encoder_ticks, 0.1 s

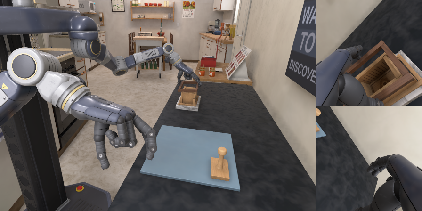R joints 50 57 -55 109 39 -79 2, 561 -219 228, 36 -15 -92, 86 44 27, 76, tips 15 1 125, 23 92 125, 7 92 125, -10 41 65, -21 39 59. L joints 91 65 -58 67 72 -70 -35, 420 644 123, 5 6 -100, -100 -8 -6, 96, tips 14 -4 125, 25 -137 105, 5 -125 121, -9 -33 67, -20 -34 60. Torso joints 490. Camera 751 -496 477, -38 84 -39, 91 42 2
2612,2693,1425,3288,2490,1152,2066,76,15,1,125,23,92,125,7,92,125,-10,41,65,-21,39,59,3087,2783,1388,2805,2870,1252,1654,96,14,-4,125,25,-137,105,5,-125,121,-9,-33,67,-20,-34,60,490

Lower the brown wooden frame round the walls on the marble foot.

2612,2693,1425,3288,2490,1152,2066,76,15,1,125,23,92,125,7,92,125,-10,41,65,-21,39,59,3087,2781,1387,2807,2868,1253,1656,96,14,-13,126,25,-138,103,6,-117,124,-9,-32,67,-19,-34,60,490
